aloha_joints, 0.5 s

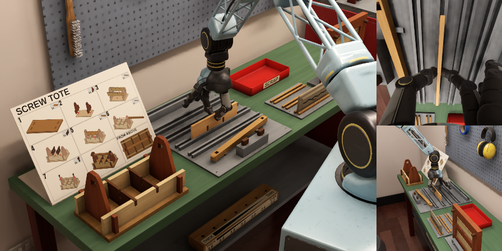R joints 36 57 -1 83 1 40 -23, 678 -461 49, 0 0 -100, 97 -25 0, 1, tips 0 -14 175, 30 111 168, 0 11 177, -30 113 167. Torso joints 601. Camera -74 1000 1043, 43 -73 -54, -86 -50 0
[0.631, 0.999, -0.015, 1.451, 0.021, 0.690, -0.402, 0.01, 0.000, -0.014, 0.175, 0.030, 0.111, 0.168, 0.000, 0.011, 0.177, -0.030, 0.113, 0.167, 0.601]

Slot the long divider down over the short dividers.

[0.588, 0.876, -0.026, 1.530, 0.030, 0.732, -0.347, 0.00, 0.000, 0.008, 0.163, 0.030, 0.103, 0.173, 0.000, -0.025, 0.156, -0.030, 0.099, 0.175, 0.601]
